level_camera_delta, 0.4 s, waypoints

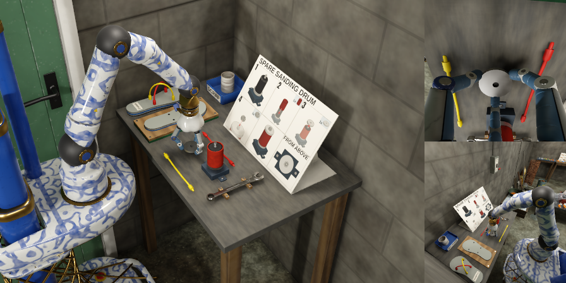R -74 1218 1436, 1 100 0, 100 -1 8, 51, tips 0 -33 146, 30 17 146, -29 17 146. Base. Camera 1248, 0 64 77, 100 0 0

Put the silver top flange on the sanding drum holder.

R506410492500493500485t500508498i490494497m510494497 B500500500
